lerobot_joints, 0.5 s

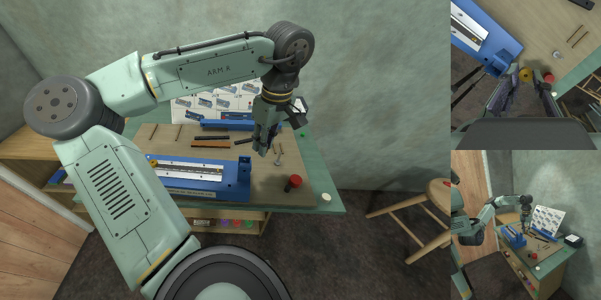R joints -47 112 67 119 -120 -98 -111, 576 -124 175, 0 0 -100, 54 -84 0, 25. Torso joints 610. Base. Camera 236 -3 520, 69 -2 -73, -4 -100 0
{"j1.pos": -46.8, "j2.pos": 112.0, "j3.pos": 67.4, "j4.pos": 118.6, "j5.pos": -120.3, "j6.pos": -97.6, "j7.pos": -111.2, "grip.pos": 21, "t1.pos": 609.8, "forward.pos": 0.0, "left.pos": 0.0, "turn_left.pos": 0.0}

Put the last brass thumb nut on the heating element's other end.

{"j1.pos": -64.3, "j2.pos": 113.4, "j3.pos": 64.6, "j4.pos": 123.3, "j5.pos": -123.6, "j6.pos": -96.4, "j7.pos": -139.9, "grip.pos": 17, "t1.pos": 609.7, "forward.pos": 0.1, "left.pos": 0.0, "turn_left.pos": 0.0}
